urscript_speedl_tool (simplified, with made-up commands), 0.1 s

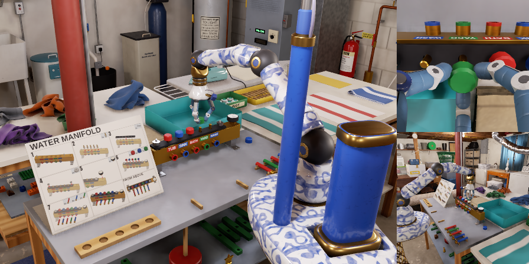R 18 678 1625, 3 100 -4, -99 2 -14, 27, tips 0 -22 146, 19 11 146, -17 10 146. Base. Camera 856, 1 41 91, 100 -2 0

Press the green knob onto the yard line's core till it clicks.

speedl(in_tool([0.000, -0.003, 0.023, 0.01, 0.03, 0.00]), a=5)
rq_move(233)
set_thumb([0.000, 0.000, 0.000])
set_index([0.000, 0.000, 0.000])
set_middle([0.000, 0.000, 0.000])
set_base([0.000, 0.000, 0.00])
